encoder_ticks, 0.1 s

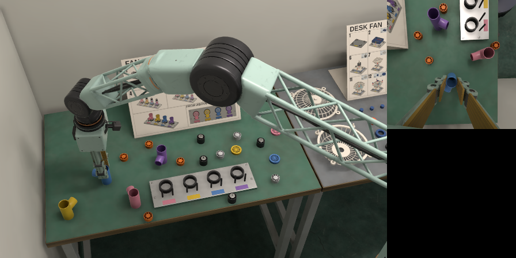R joints 35 67 58 0 55 155, 866 -598 881, 0 -1 -100, 18 98 -1, 34. Torso joints 215. Base. Camera 758 382 2144, -14 -64 -75, -98 22 -1
2452,2812,2709,2044,2669,3811,34,215,0,0,2048

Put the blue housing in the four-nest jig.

2457,2779,2762,2044,2648,3751,27,215,0,0,2048
